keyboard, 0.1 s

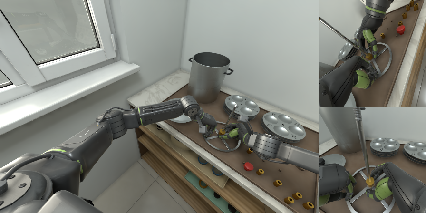R 307 537 388, -49 79 36, 65 6 76, 37, tips 15 21 124, 24 72 126, 6 73 125, -10 40 66, -22 39 59. L 221 549 393, 1 100 1, -98 1 -19, 0, tips 13 -45 122, 24 -46 122, 6 -52 125, -10 -43 56, -22 -42 51. Base. Camera 1439, 0 68 73, 100 0 0

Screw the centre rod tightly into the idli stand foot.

R> q6 x1
